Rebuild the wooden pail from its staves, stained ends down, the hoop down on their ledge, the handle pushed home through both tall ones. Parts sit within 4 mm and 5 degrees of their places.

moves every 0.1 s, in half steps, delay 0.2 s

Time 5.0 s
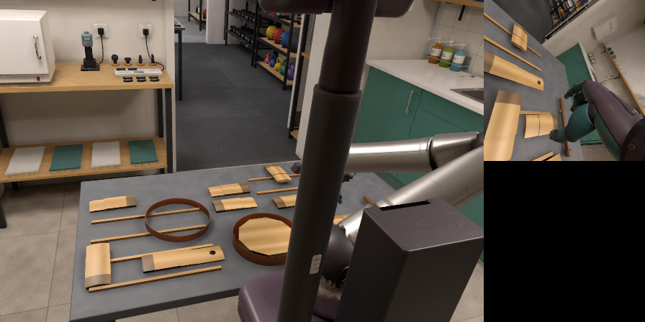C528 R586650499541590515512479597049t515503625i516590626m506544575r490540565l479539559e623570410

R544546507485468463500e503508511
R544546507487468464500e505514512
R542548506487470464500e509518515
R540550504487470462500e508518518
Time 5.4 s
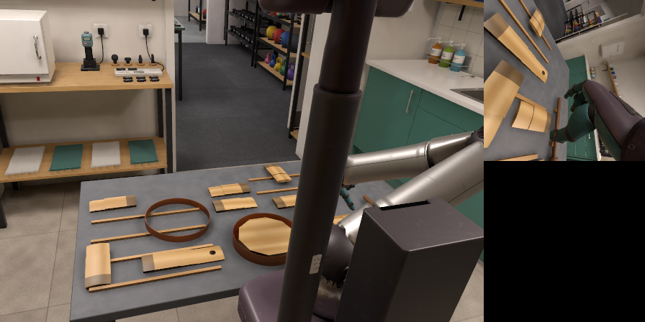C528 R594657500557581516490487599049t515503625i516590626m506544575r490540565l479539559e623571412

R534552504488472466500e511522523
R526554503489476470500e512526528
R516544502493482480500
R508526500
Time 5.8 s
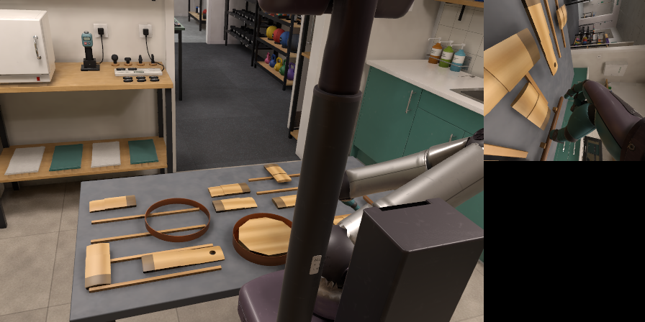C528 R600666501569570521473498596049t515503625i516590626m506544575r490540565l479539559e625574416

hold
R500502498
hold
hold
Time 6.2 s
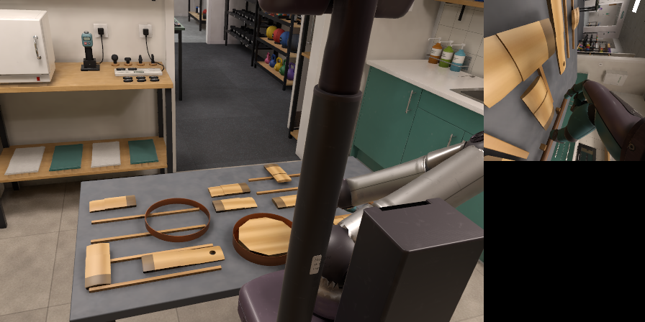C528 R601669501571567523469501595049t515503625i516590626m506544575r490540565l479539559e626576417

R499522498
R499544496498500500500e518542525
R499556498
R499552498t500503500i500496500
R500538498
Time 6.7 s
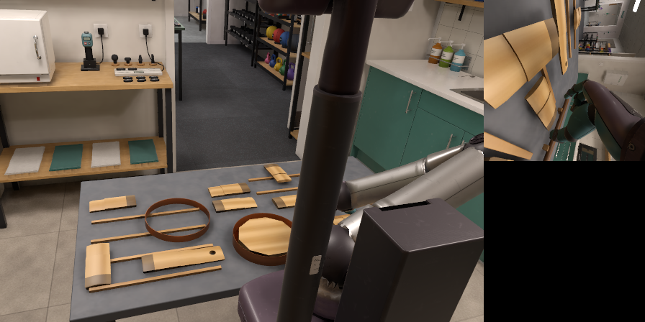C528 R601673501571567522469501595049t515503625i516590626m506544575r490540565l479539559e628581420

R499522498
R500510498t500503500i500496500
Ri501495500
Rt500503499
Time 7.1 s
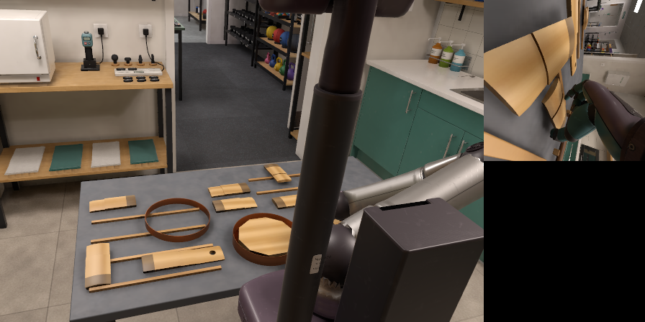C528 R601678501571566523468501595045t515505625i514587625m506544575r490540565l479539559e629585423

Ri502495500
Rt500503500i502494501
Rt500505500
Rt500505500
Ri502496500
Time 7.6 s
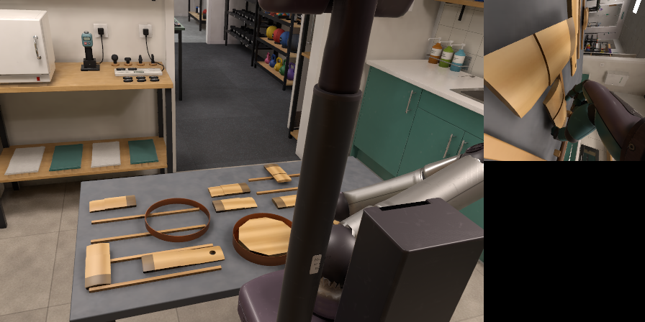C528 R601679501571566523468501595041t515509624i513586625m506544575r490540565l479539559e630585423

Rt499498500
Rt500501500i503500500
Rt500505500i503495500m500500498r500501499
Rt501511499i503489500m500500497r500500497l501500498
Rt501513499i503487500m500500497r500500497
Rt501513499i503486500m500500497r500500497l501500497
Rm500500497r500500497
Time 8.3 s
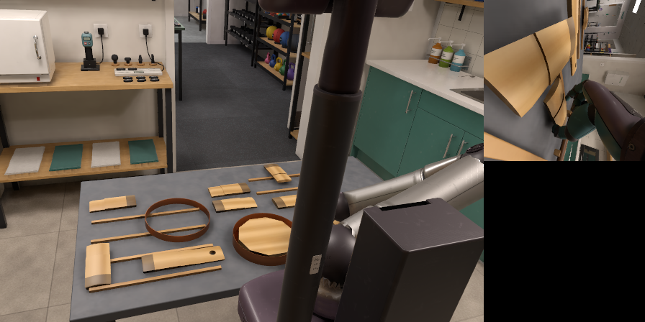C528 R601679501571566523468501595036t515513624i513585625m506544572r490540564l479539558e630585423

Rm500500497l501500497
Rm500500497r500500497
hold
R500504498m500500497r500501497l500500498
R499484496495498505500
R497460495493494511500m500500497l500501498e485450455
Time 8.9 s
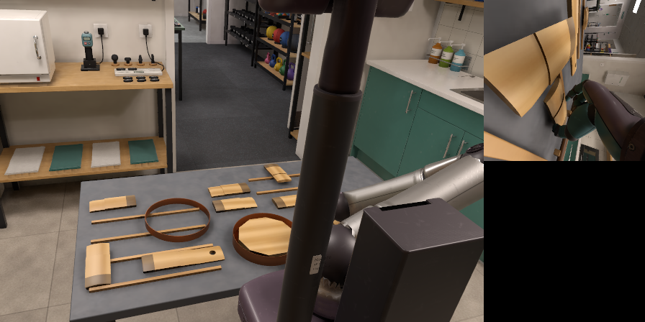C528 R601679501571566523468501595035t515514624i513585625m506544567r490540559l479539554e630585423

R490446489489488520500e477426428
R481442485487482528500t500513498i501488499m500501498r500501499l500501499e466414413
R471448482483478535500t501514498i500492499l500501499e454410414
R466456479480476538500t501511498i501492498m500501499r499501499e439406423
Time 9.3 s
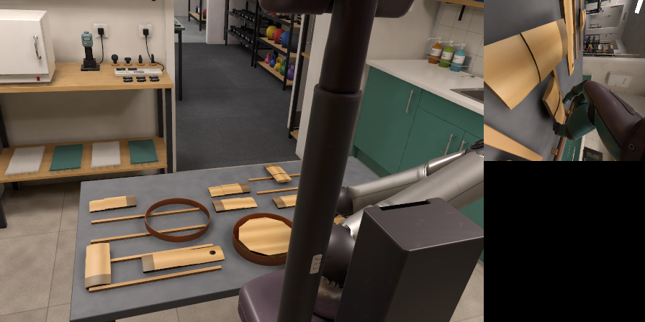C528 R601673500566572523465503594022t515521624i516572625m506544564r490541557l479540552e627576413

R471468482486480531500t501508499i501493499r499501499l500501499e445426447
R482480489t500506499i500494499r499502499e464454470
Rt499496502i498503502m500499511r500499510l500498509e485480488
Rt499496502i499503502l501498509
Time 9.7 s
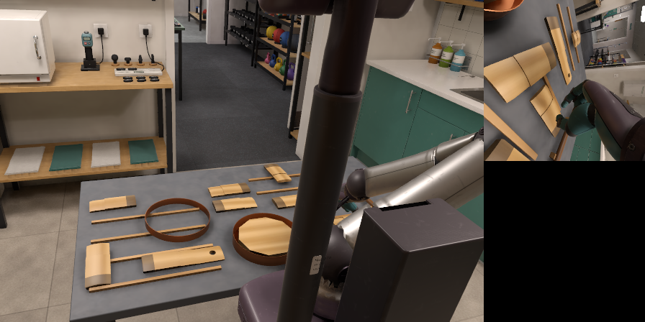C528 R596668497550584522454504589006t516533622i517564623m506545563r490542556l478541551e620565405

Rt499498502i499501502
Rt500502501i500497500m500500503
Rt500503501i500495500
Rt500504500i501495500
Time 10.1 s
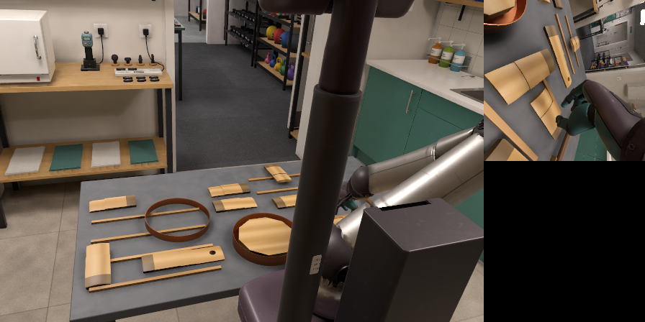C528 R595667497546586522452503588008t515532624i515565626m506544573r490541566l479539560e618562403

Rt500504500i501496500
Rt500505500i501495500
Rt500504500i500495500
Rt500504500i500495500
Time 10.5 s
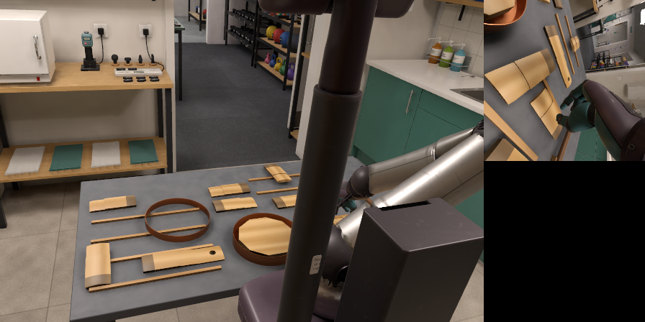C528 R595667497546586522452503588000t515536624i516559625m506543574r490541566l479539560e618562403

R498490500t500488500i499510500
R498468500t500476500i499524500
R498444500t500465500i499534500
R499424498
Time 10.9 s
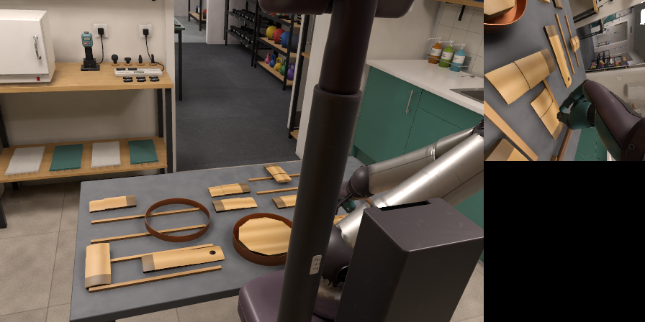C528 R595666497546586522452503588003t515534625i516560626m506543574r490541566l479539560e616560403

R499420498e341398483
R498428500e337410492
R498444501e364436499
R500466502
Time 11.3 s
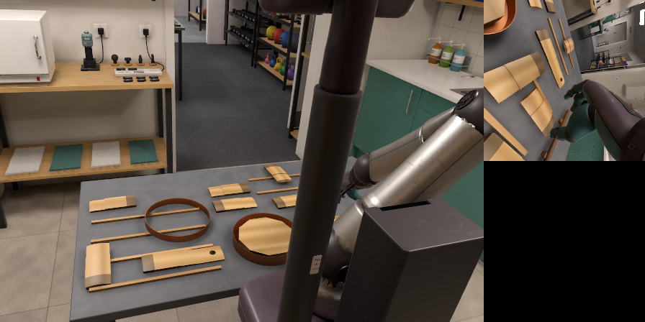C528 R595655497546586522452503588048t515503625i515590626m506543574r490541566l479539560e594545400

R500484500
hold
R500498498
hold
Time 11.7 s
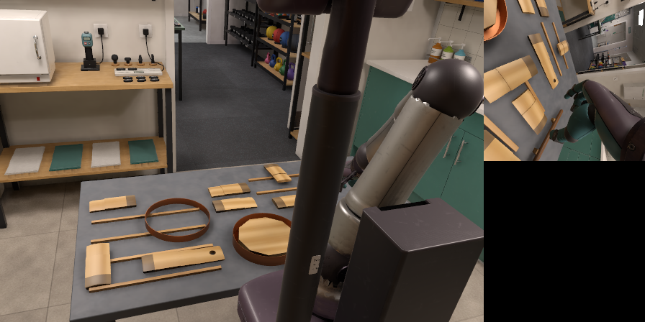C528 R595649497546586522452503588049t515502625i515590626m506543574r490541566l479539560e583541400

hold
R486504521500488500500
R471508542502476500500
R457512565502462500500
